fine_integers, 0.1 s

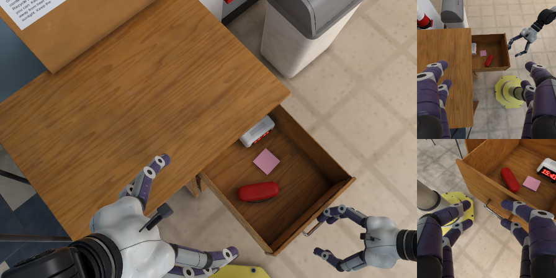R 402 -273 144, 12 66 -74, 98 -18 0, 79, tips 29 -54 235, 29 51 234, -29 54 234, -29 -54 235. L 445 165 625, 34 -48 -81, -81 -58 1, 202, tips 29 117 235, 29 -117 234, -29 -117 234, -29 117 234. Camera 386 123 1396, 27 -1 -96, -2 -100 0
40201,-27288,14437,-19770,-16374,-7575,7935,2931,-5370,23466,2948,5125,23401,-2948,5440,23437,-2948,-5404,23458,44507,16487,62517,24387,-12506,7854,20170,2948,11687,23452,2948,-11691,23447,-2948,-11691,23447,-2948,11690,23448

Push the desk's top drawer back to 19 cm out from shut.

41832,-25808,14436,-19731,-16431,-7568,8236,2931,-5425,23463,2948,5525,23501,-2948,5433,23450,-2948,-5473,23425,44544,16530,62489,24377,-12491,7858,20170,2948,11688,23452,2948,-11692,23447,-2948,-11692,23447,-2948,11690,23448
